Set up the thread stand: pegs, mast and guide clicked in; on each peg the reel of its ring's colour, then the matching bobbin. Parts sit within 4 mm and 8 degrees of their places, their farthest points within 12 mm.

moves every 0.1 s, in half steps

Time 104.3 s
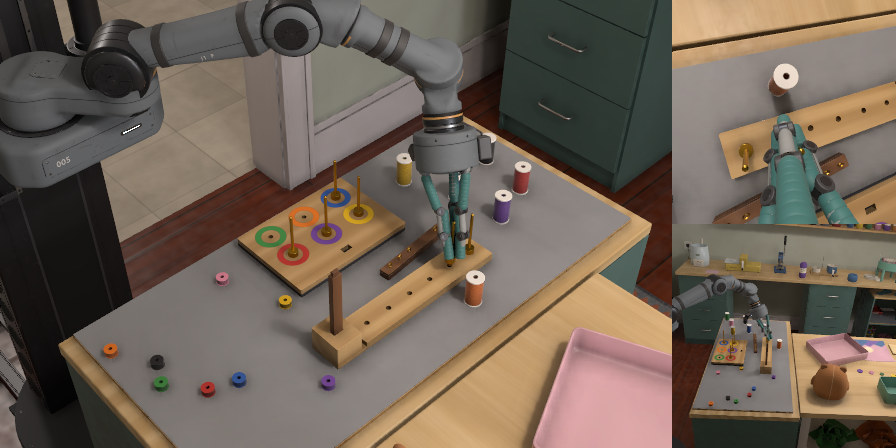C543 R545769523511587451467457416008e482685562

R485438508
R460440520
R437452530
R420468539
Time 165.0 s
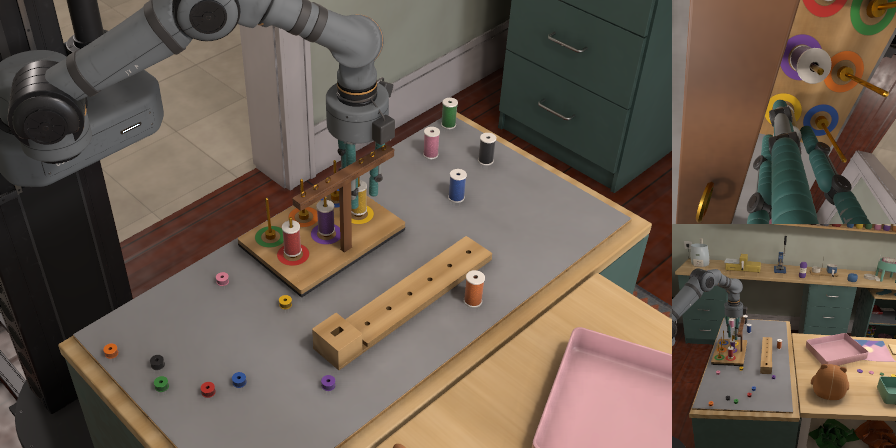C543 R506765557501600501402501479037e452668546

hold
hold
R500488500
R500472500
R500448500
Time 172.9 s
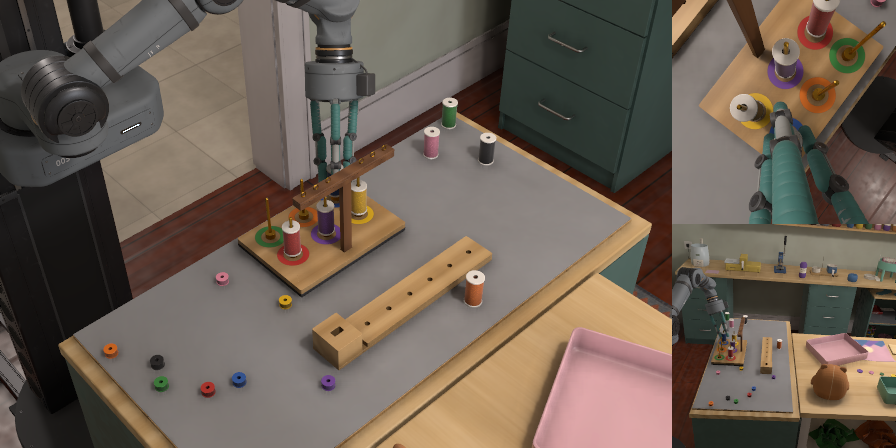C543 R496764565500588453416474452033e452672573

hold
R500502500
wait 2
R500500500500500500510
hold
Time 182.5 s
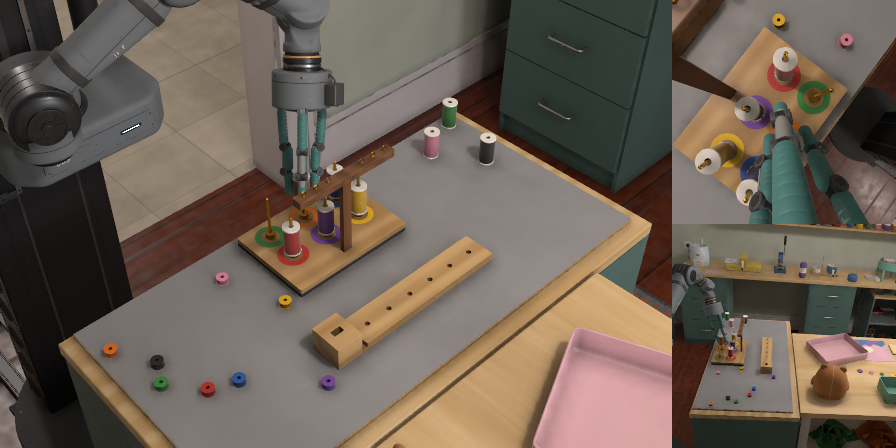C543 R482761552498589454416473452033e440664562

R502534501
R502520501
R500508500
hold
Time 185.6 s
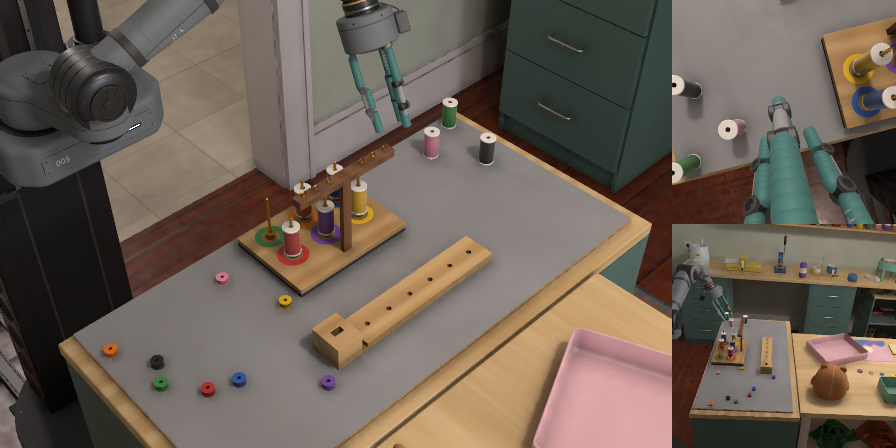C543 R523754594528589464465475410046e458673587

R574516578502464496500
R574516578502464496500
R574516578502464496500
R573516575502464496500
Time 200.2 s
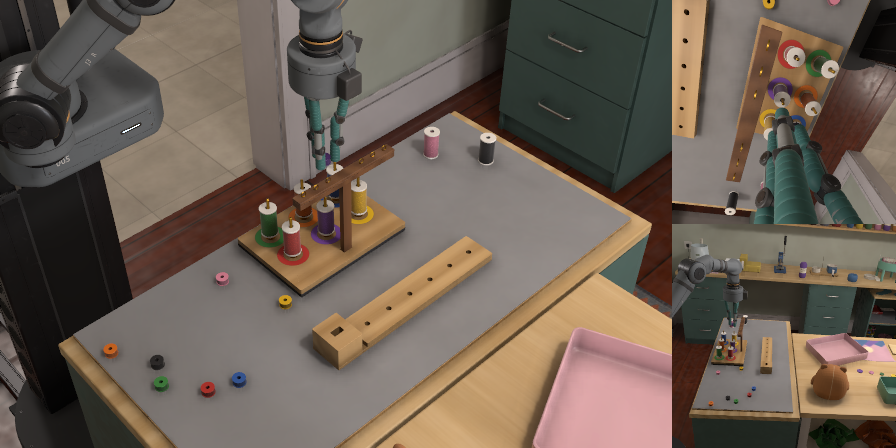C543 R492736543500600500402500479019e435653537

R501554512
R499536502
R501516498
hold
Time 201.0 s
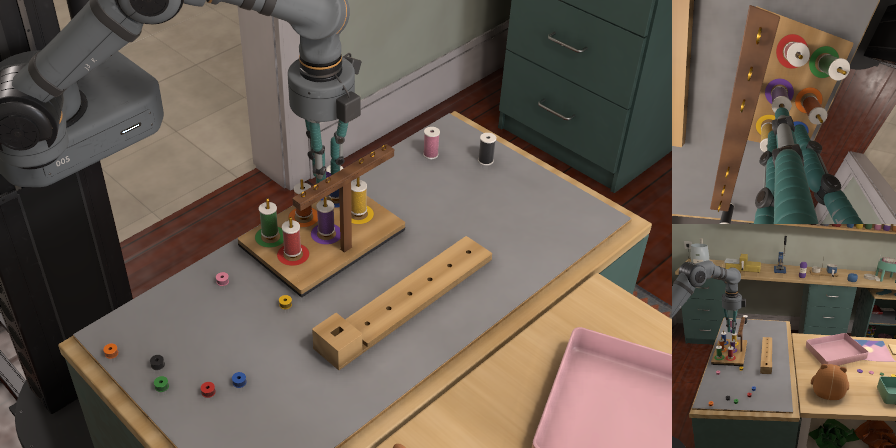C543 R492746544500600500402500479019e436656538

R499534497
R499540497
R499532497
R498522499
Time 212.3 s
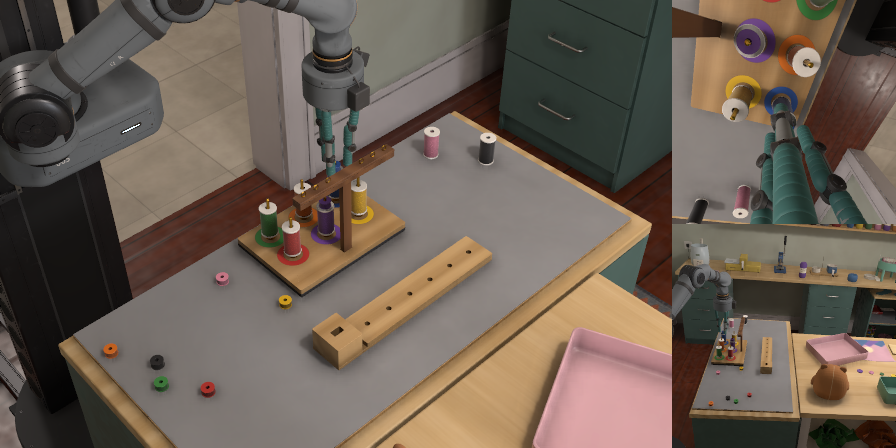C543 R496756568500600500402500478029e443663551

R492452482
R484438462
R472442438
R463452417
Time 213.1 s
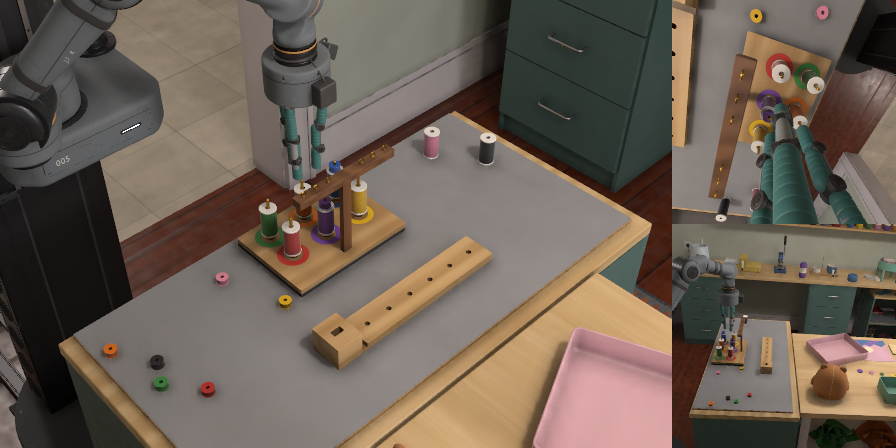C543 R483734537501600501402501478029e426649535

R459458410e454484459
R460464413
R464484419
R469510427
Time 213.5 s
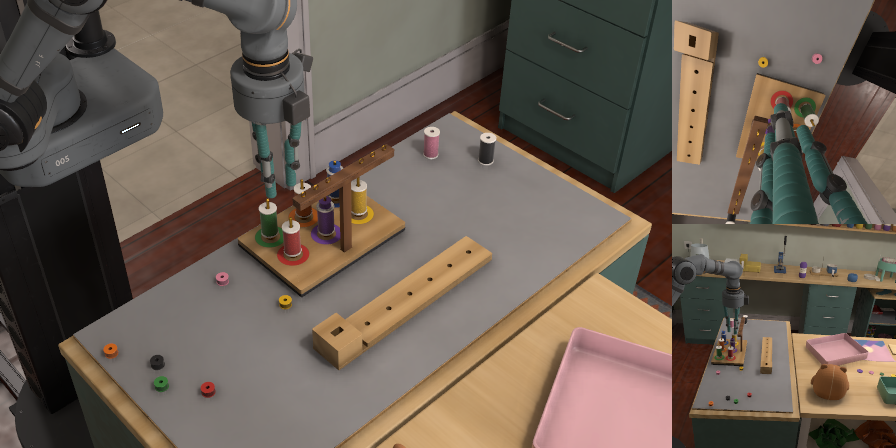C543 R474729519501600501402501478029e417645526

R471538430
R469556427
R465564425
R464566422
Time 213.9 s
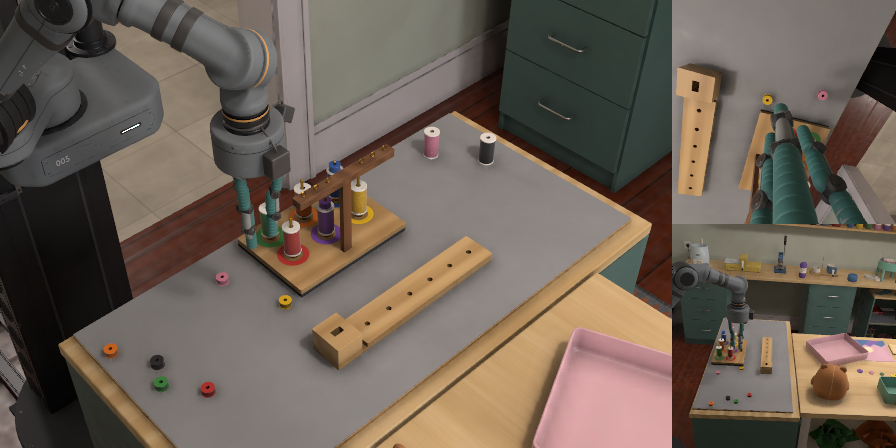C543 R467741503500600500402500478029e414648519

R464566422
R465564420
R466564423
R464566422
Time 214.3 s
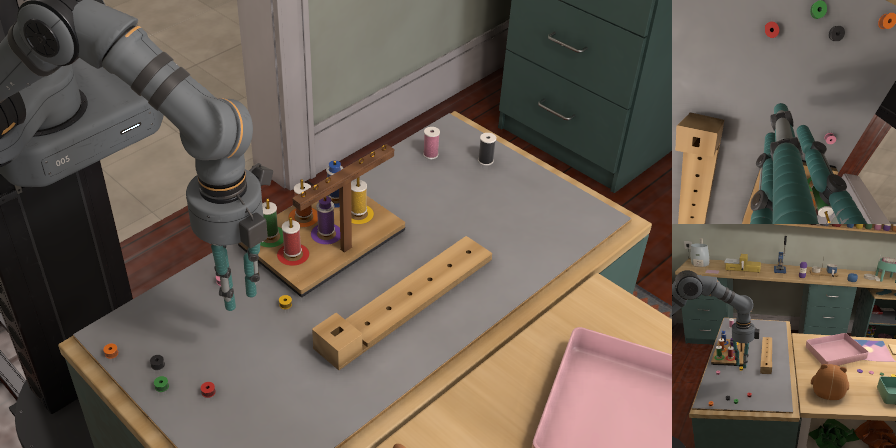C543 R459756485500600501402500478029e413654509

R465566420498502499500e491546452
R467564421e491546452
R468560429
R472554438
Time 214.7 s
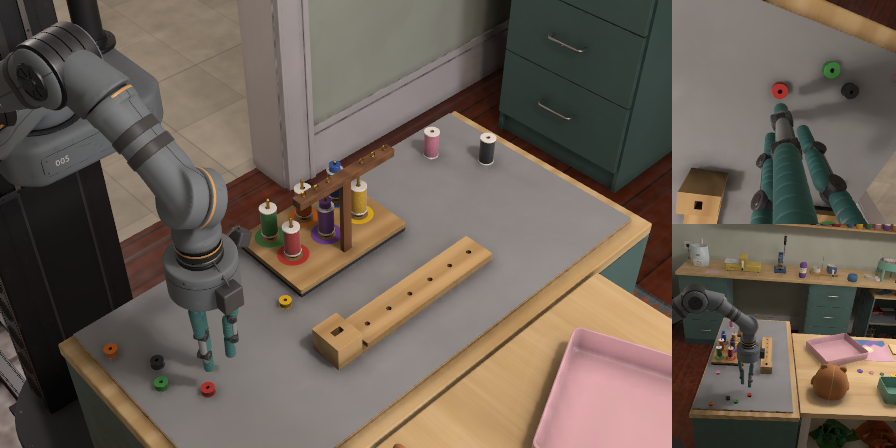C543 R452770469500600500402500479029e412664499

R481540456
R488524471
R495510488
R499502497
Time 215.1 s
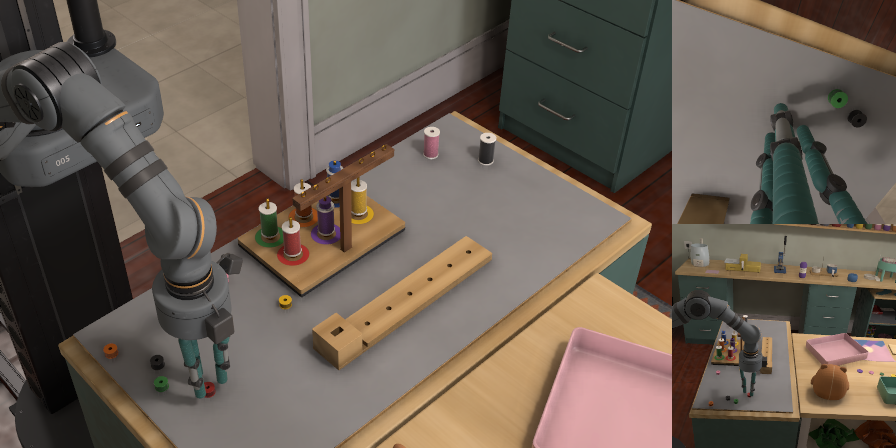C543 R450774463500600500402500479029e411668494

R500498500500500500500
hold
R500500500
R502502501
R501510503
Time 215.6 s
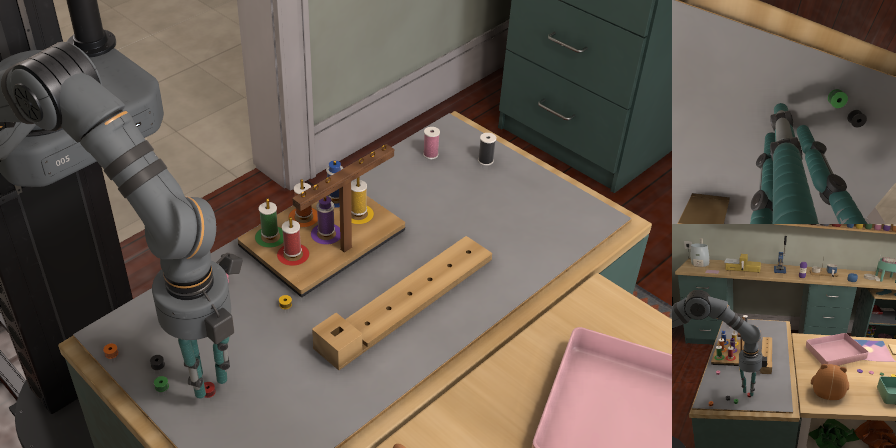C543 R450774463500600500402500479029e411668494

R502520501
R500522500
R500518500500500500487
R500510500
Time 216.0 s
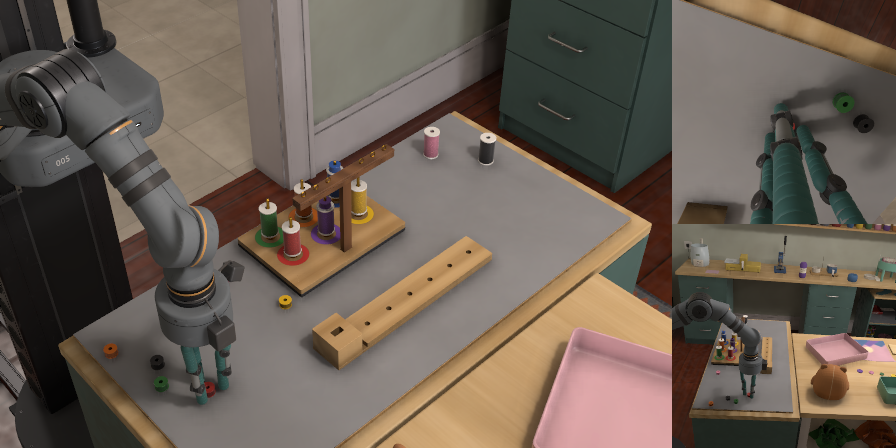C543 R450778464500600500402500479029e412670493

R500506500
hold
hold
R499490502
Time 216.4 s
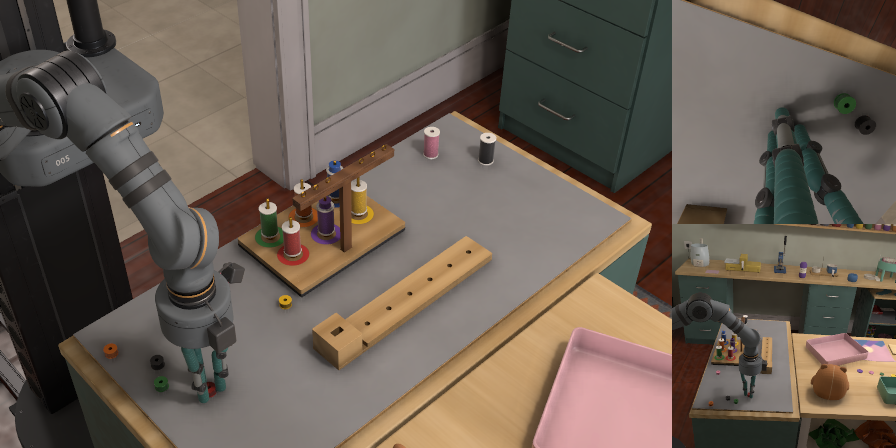C543 R450779464500600500402500479019e412671493

R502476505500500500496
R508456523
R516444542
R527436560
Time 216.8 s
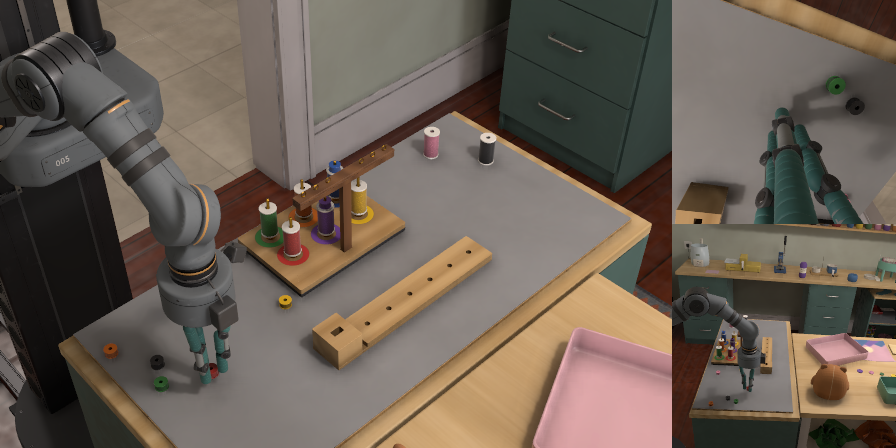C543 R452771468500600500402500479019e411664497

R531436573
R532436576
R532436576
R534436577
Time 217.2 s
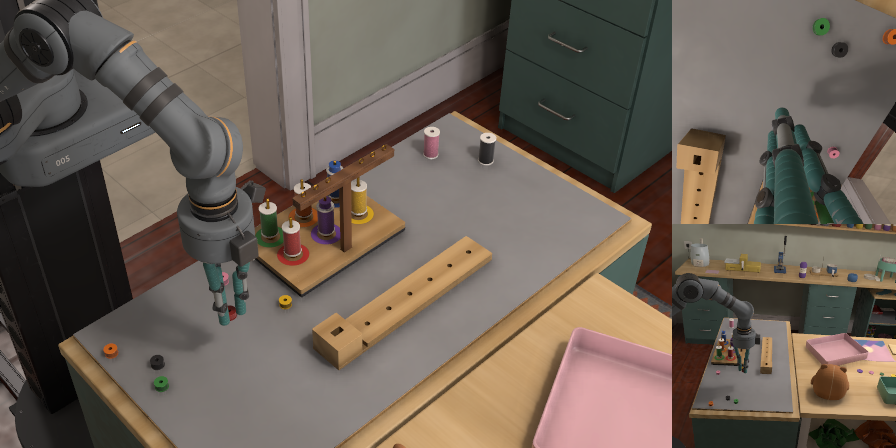C543 R459756485500600500402500479019e412655508

R534438577e504478543
R534438577
R532436576
R532436576
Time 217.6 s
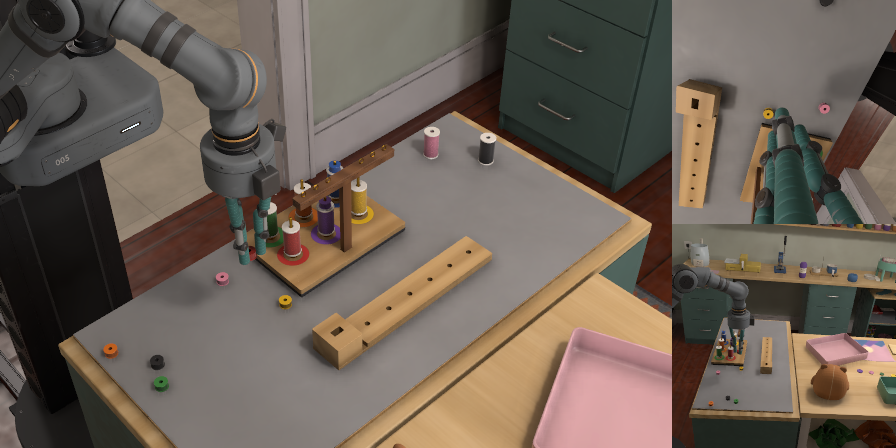C543 R466742502500600500402500479019e412649518

R532440576
R531448573
R532462571
R530494568
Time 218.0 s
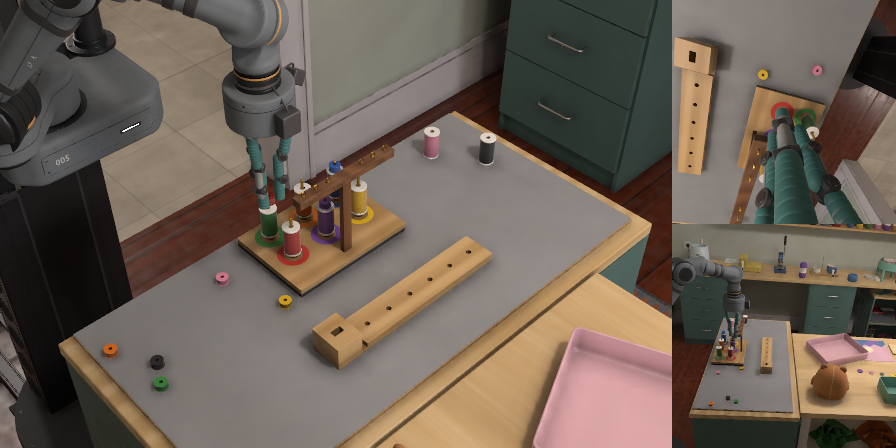C543 R473730518500600500402500479019e415645525

R525526559
R521550550
R517560541
R512550529
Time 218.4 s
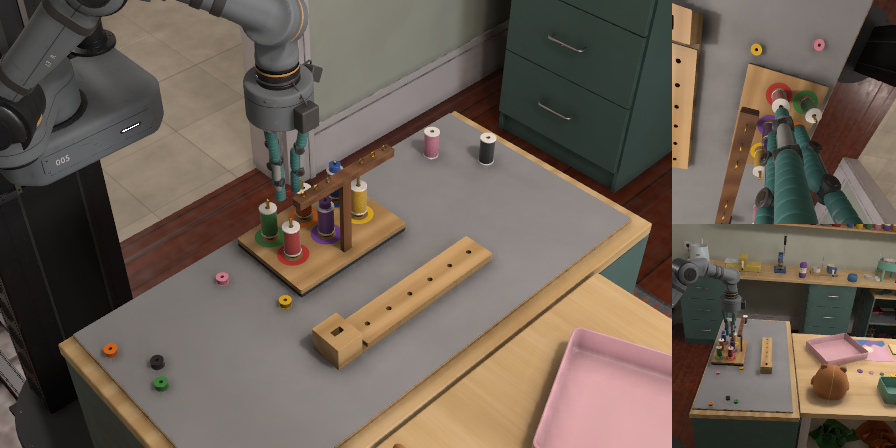C543 R478740530499600500402499479019e422649530

R507532517
R502514508
hold
hold
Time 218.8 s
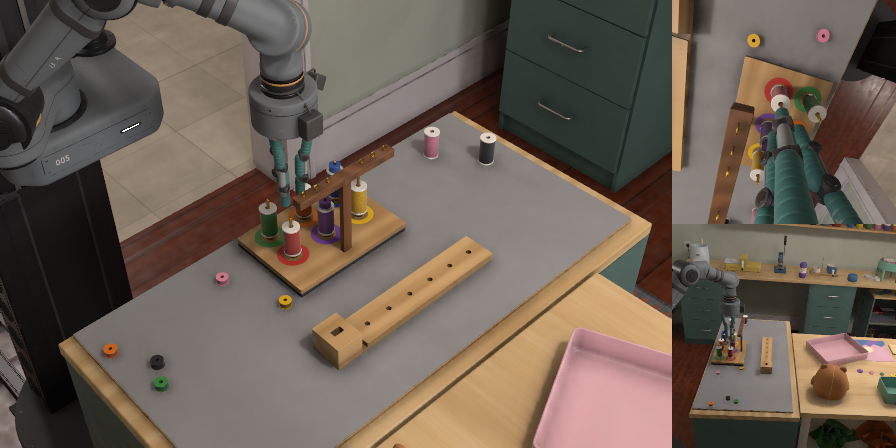C543 R479744532500600500402500479019e423650531

R501512498
R499524497
R499536497
R498540499
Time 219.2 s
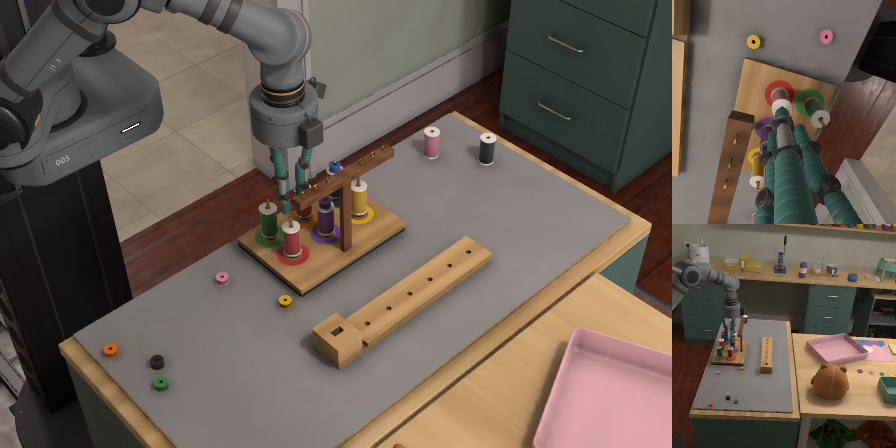C543 R479749532500600500402500479019e424652531

R498532499498500499500
R498522499
R500518500
R500518500
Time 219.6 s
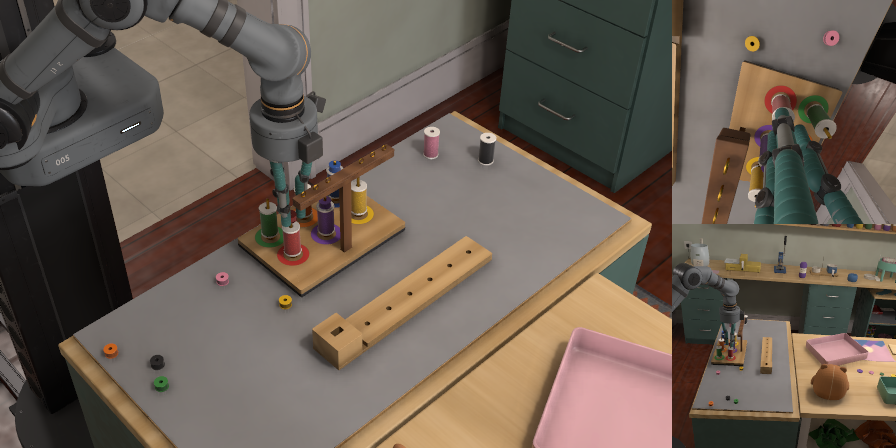C543 R478754531500600499402500479019e426654531

R500518500
R500516500
hold
R500502500
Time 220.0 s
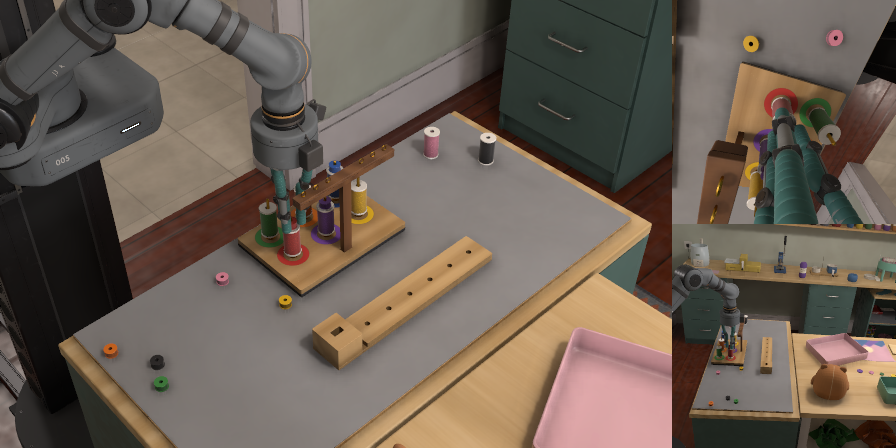C543 R478758531500600500402500479019e427656531

hold
hold
R500500500500500500510
hold
hold
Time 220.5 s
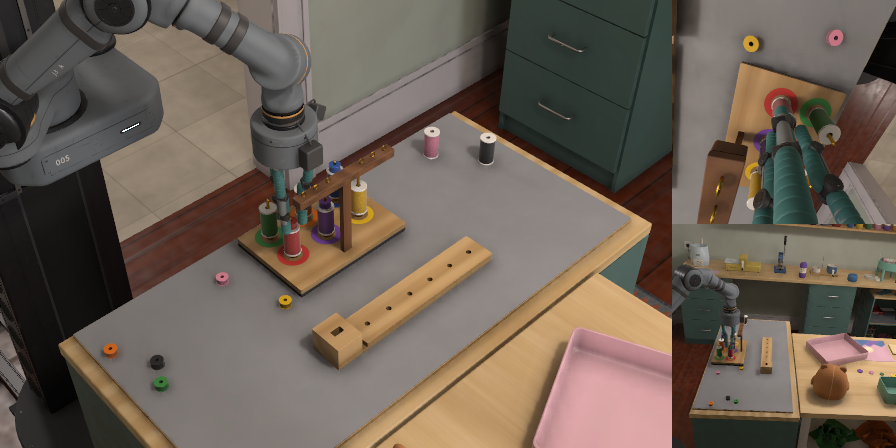C543 R478758531500600500402500479024e427656531

hold
hold
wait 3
R500488500
R500472500
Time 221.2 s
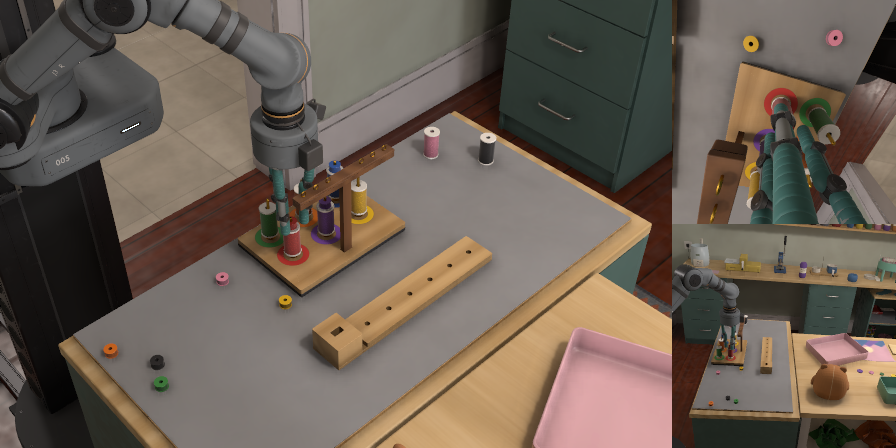C543 R478757531500600500402500479029e426655531

R500448500e484486500
R497432496
R484430478500498500500
R471442460500496500500
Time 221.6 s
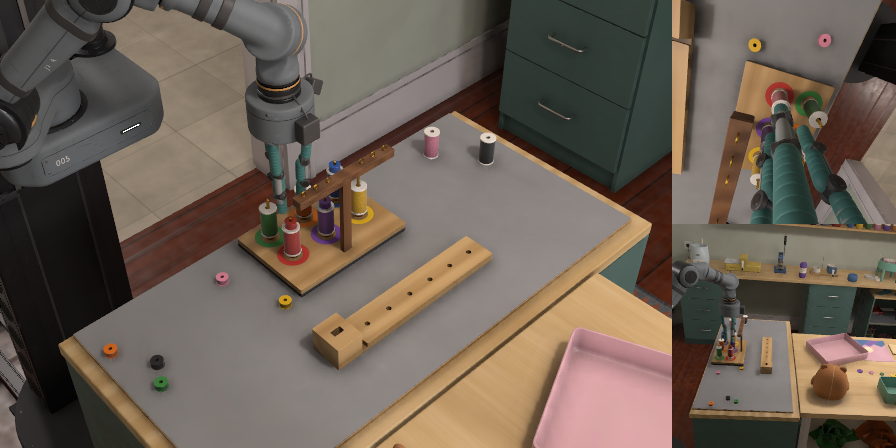C543 R477743530501600499402501478029e421650530

R456468438502496501500
R444494423502494501500
R442522417499494502500
R445542421499494502500
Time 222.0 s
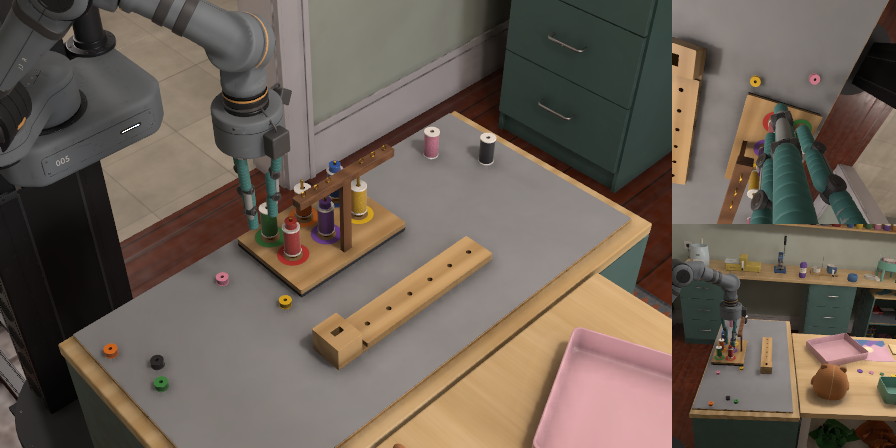C543 R468740516501600500403501475029e411647524

R446550426500494500500
R446552423500494500500
R446552423500494500500
R447552424500494500500
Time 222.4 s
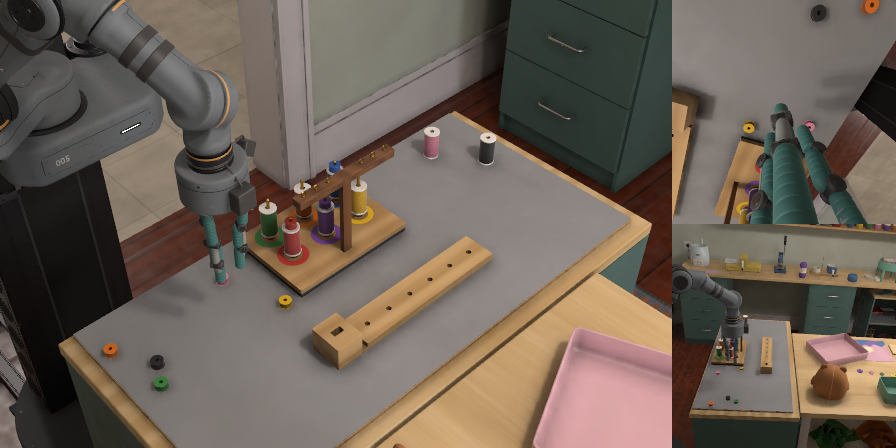C543 R454753497500600500405500470029e406649515

R446552426500494500500
R446552426499494502500
R445552425497496501500e479530459
R447550424498496499500e479534455
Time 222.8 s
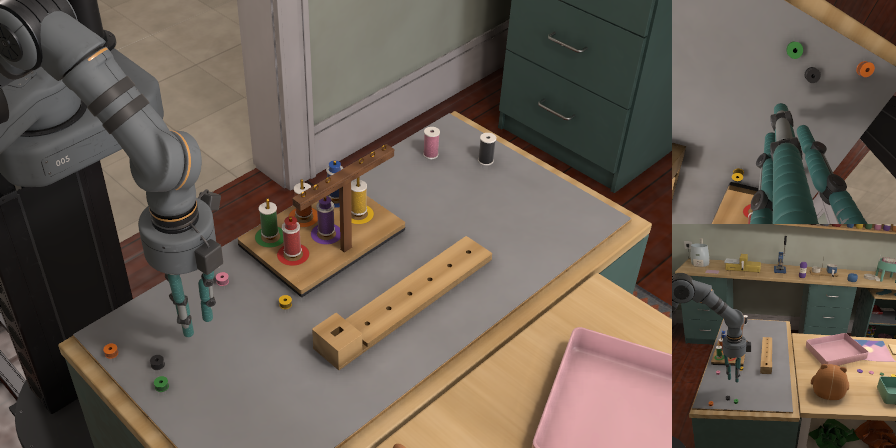C543 R442764481500600500406500466029e403655506

R451546431500494500500e481532456
R458542439498494499500
R471532457
R482518474
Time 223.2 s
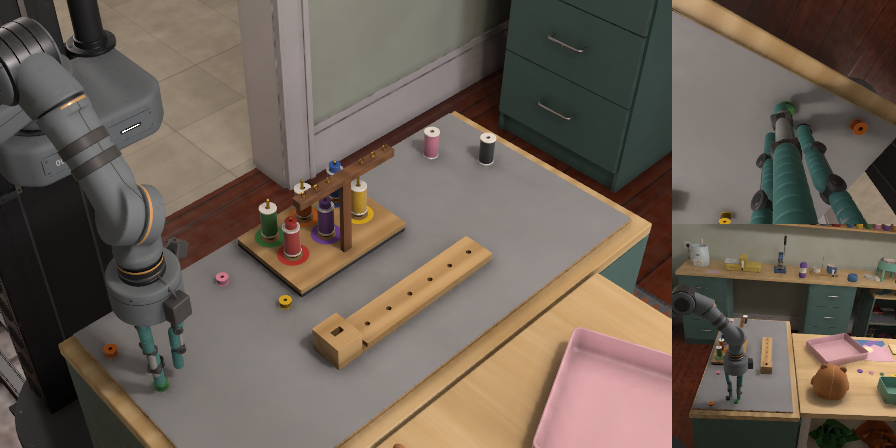C543 R433773468500600500407500462029e399661497

R492506489
hold
hold
hold
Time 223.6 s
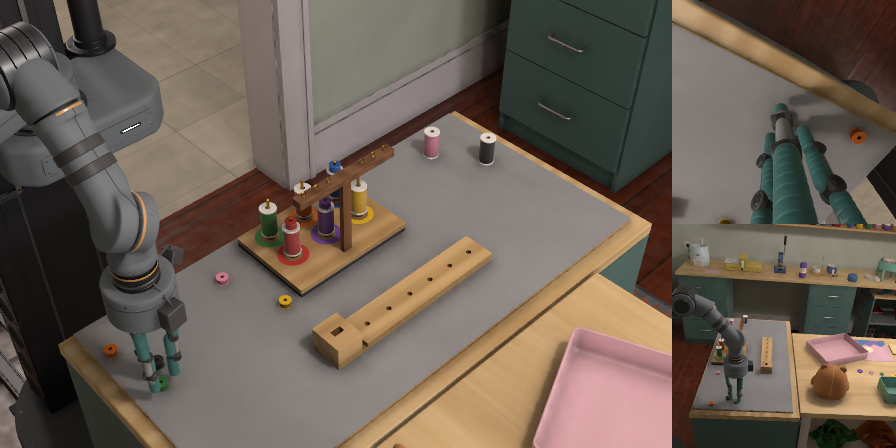C543 R432774466500600500407500462029e398662496

R501510503502498501500
R501520503
R502522501
R500518500500500500487
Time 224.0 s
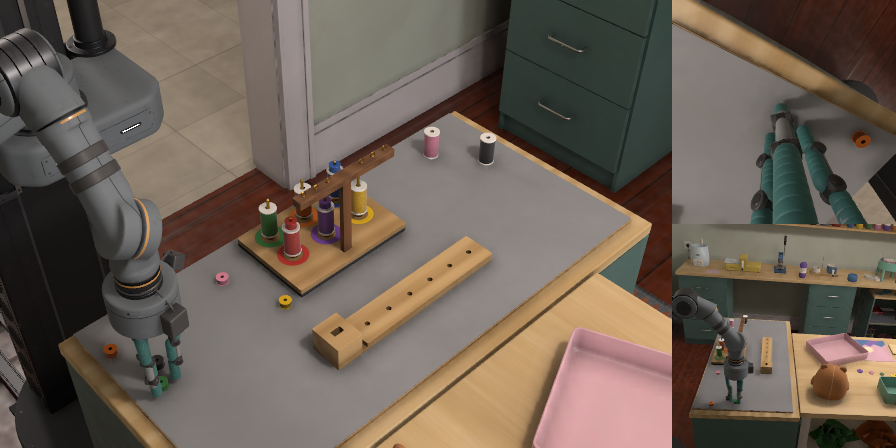C543 R432778466500600501408500462029e400664495

R500512500
R501506498
R500504500
hold
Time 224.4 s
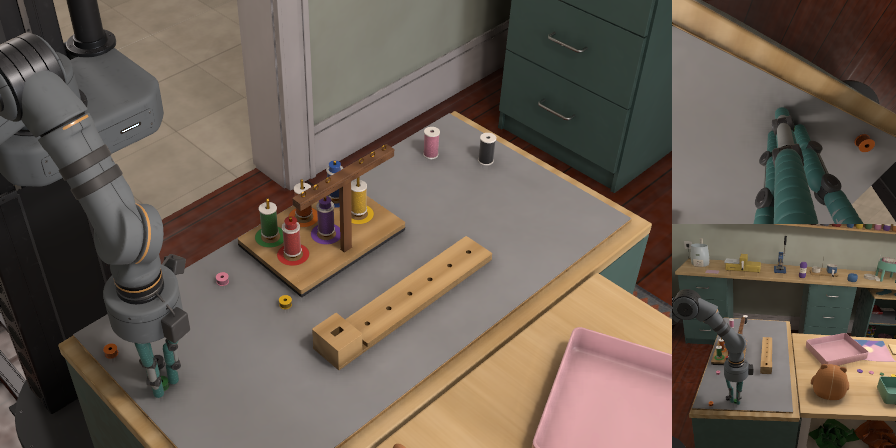C543 R432779466500600500408500461019e400665495

hold
R500490500500500500496
R502476505
R512464524
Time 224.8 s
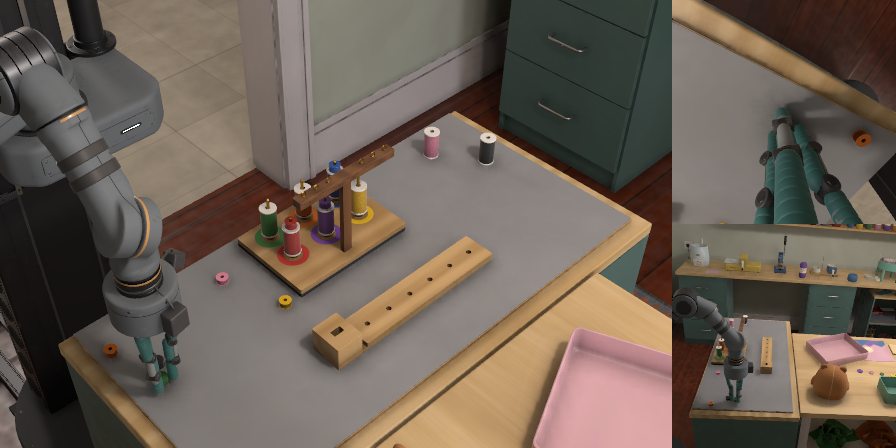C543 R432776467500600500408500462019e400663496

R521458545
R532458567
R539462584
R542466591
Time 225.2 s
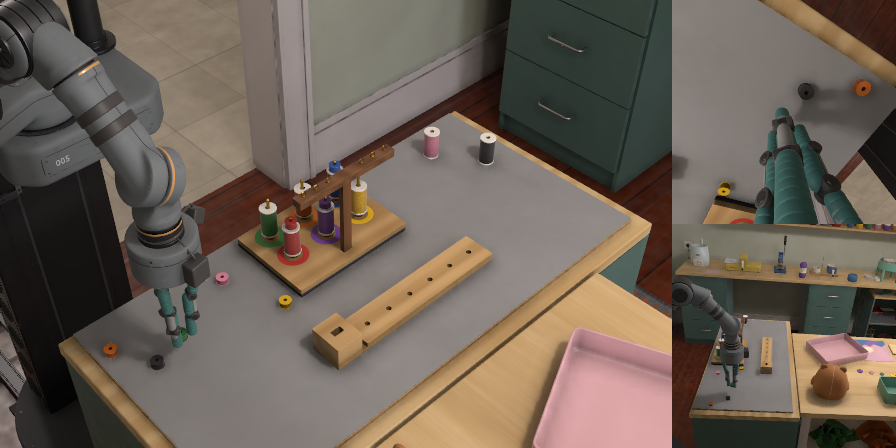C543 R440767483500600500408500461019e401656505

R544466591
R544466591
R542466591e515484549
R543466589e511488547
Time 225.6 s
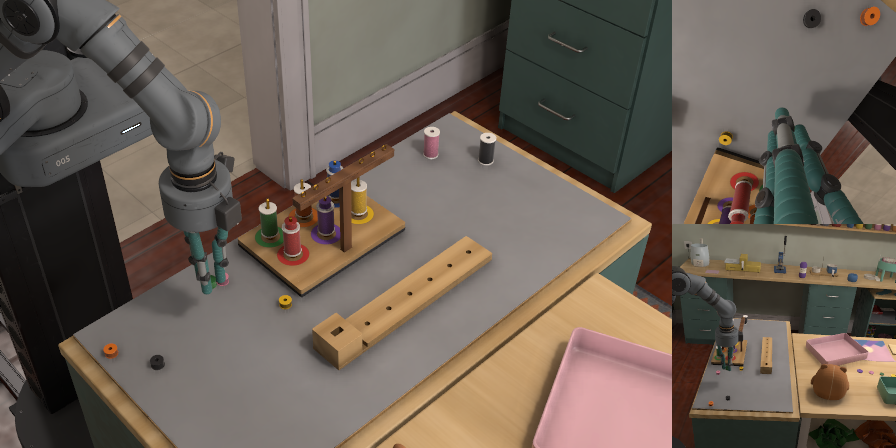C543 R450759503500600500408500462019e405650517

R543464589
R542466591
R543466589500500500500
R545466590
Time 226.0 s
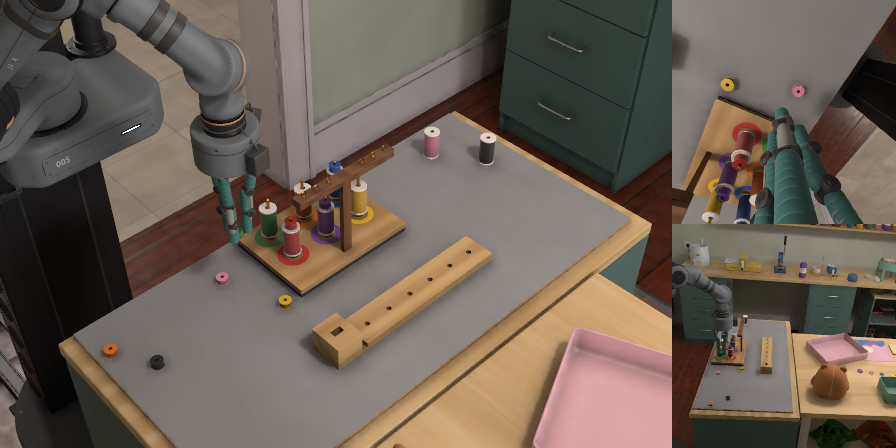C543 R458752520500600500408500462019e408648527

R543466589
R540470582
R534474572
R526480553
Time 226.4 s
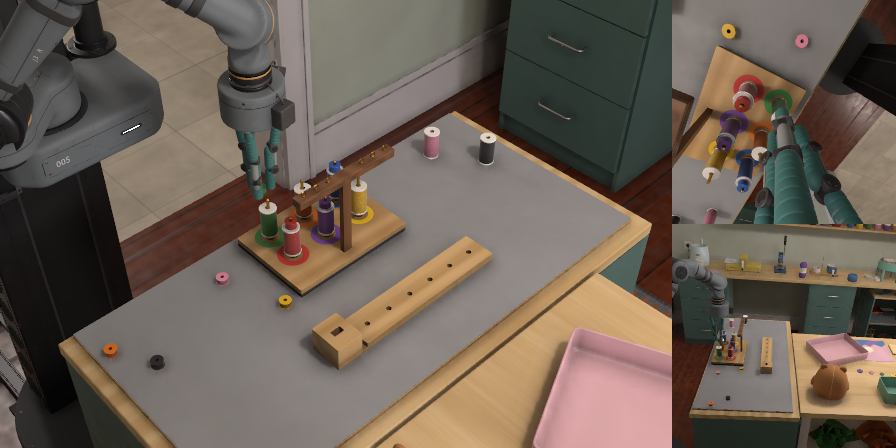C543 R467745540500600500408500461019e414646535

R517488532
R507496513
R501498503
hold
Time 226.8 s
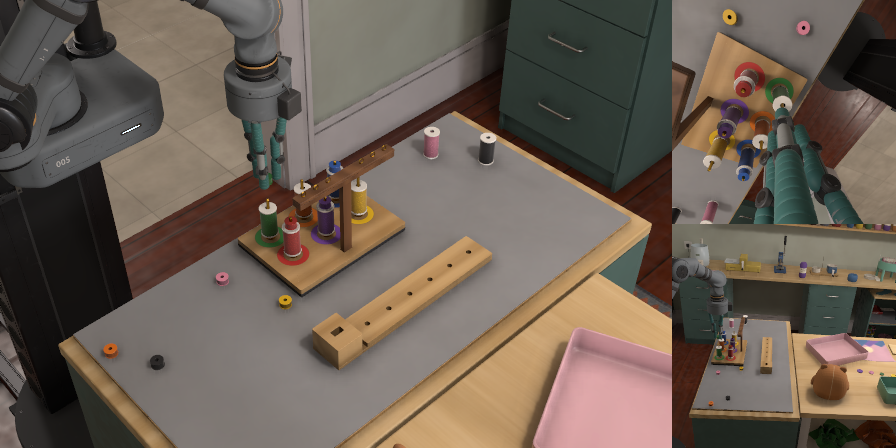C543 R469744543500600500408500462019e415646536

hold
R500512500
R500524500
R500536500
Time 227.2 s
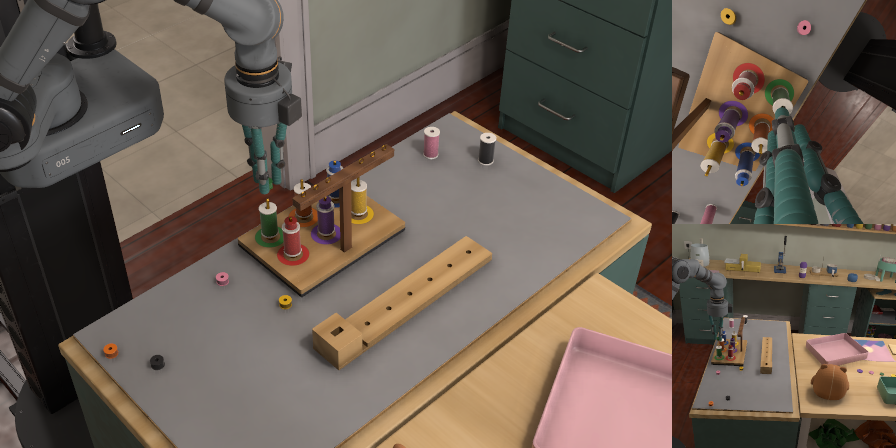C543 R469747543500600500408500461019e416647536

R498540499
R498534499
R500522500
R500518500
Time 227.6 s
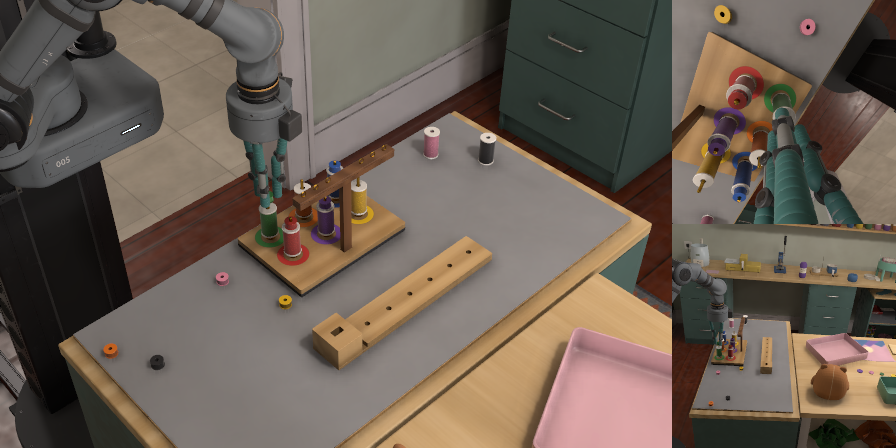C543 R468754543500600500408500462019e418650537

R500518500e499514502
R500518500
R498516499
R500510500
